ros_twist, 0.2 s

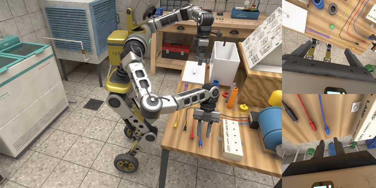R 422 -417 67, -3 -42 -90, 100 -8 0, 31. L 400 -52 286, 0 0 -100, 0 -100 0, 110. Base. Camera 233 -1038 727, -14 80 -59, 99 16 -1

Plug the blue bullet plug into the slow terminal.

right_twist: {linear: {x: -0.005, y: 0.001, z: -0.104}, angular: {x: 0.00, y: 0.00, z: 0.00}}
right_gripper: {position: 0.031}
left_twist: {linear: {x: 0.000, y: 0.000, z: 0.000}, angular: {x: 0.00, y: 0.00, z: 0.00}}
left_gripper: {position: 0.110}
cmd_vel: {linear: {x: 0.000, y: 0.000}, angular: {z: 0.00}}
